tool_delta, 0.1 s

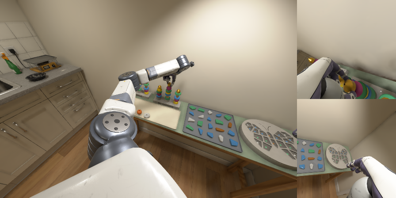R 365 184 138, 0 100 0, 89 0 46, 96, tips 15 -12 123, 21 106 124, 4 106 125, -13 107 122, -28 104 102. L 163 403 670, 0 100 0, 44 0 -90, 16, tips 18 -25 123, 15 -66 125, 7 -45 68, -10 -42 60, -21 -41 55. Base. Head 63 40. Camera 608, 0 64 77, 100 0 0

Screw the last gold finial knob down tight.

R500500500 L500500500500500500484t498484497i502516497m500500500r500500501l500500500 B500500500 E500500
